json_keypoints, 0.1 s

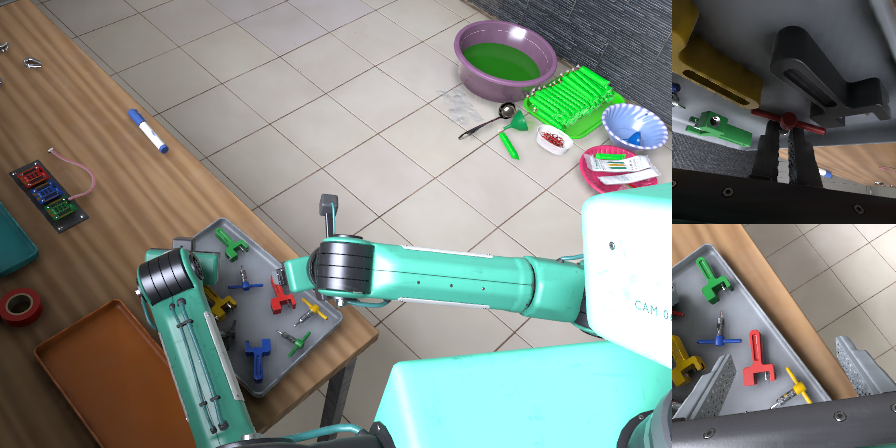R 563 127 90, 57 10 -81, 18 -98 0, 93. L 655 313 20, 69 -11 -72, 17 99 1, 9. Camera -38 265 964, 61 -18 -77, -16 -98 10
{"right": {"points": [494.9, 114.1, 187.7, 553.0, 182.3, 89.9, 573.6, 71.2, 90.0]}, "left": {"points": [572.0, 325.7, 105.5, 657.1, 326.7, 19.7, 652.4, 298.3, 19.5]}}

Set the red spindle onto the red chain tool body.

{"right": {"points": [494.5, 116.4, 188.7, 552.6, 184.6, 90.9, 573.2, 73.5, 90.9]}, "left": {"points": [571.6, 325.7, 109.2, 656.0, 322.4, 23.4, 652.7, 302.7, 23.2]}}
